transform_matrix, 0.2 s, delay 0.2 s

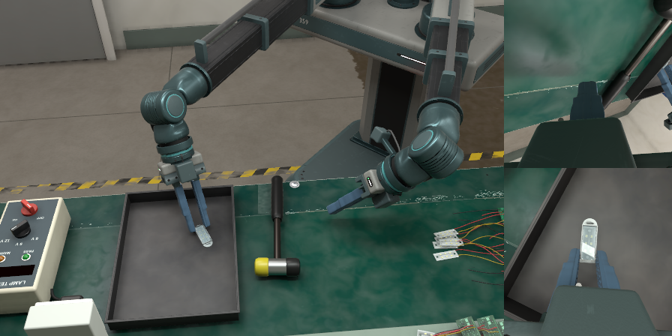R 869 75 19, 18 44 -88, 92 -39 0, 19. L 688 275 47, 23 -60 -76, 86 -24 45, 0. Camera 1289 630 789, -53 -51 -68, -66 75 -4
right matrix: 0.342 0.921 0.185 0.869 0.811 -0.389 0.436 0.075 0.474 0.001 -0.881 0.019; gripper: 0.019
left matrix: 0.459 0.857 0.232 0.688 0.761 -0.245 -0.601 0.275 -0.458 0.453 -0.765 0.047; gripper: 0.000

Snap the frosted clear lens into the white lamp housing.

right matrix: 0.342 0.921 0.186 0.869 0.810 -0.389 0.438 0.075 0.476 0.001 -0.880 0.018; gripper: 0.036
left matrix: 0.459 0.857 0.233 0.688 0.760 -0.244 -0.602 0.275 -0.459 0.453 -0.764 0.047
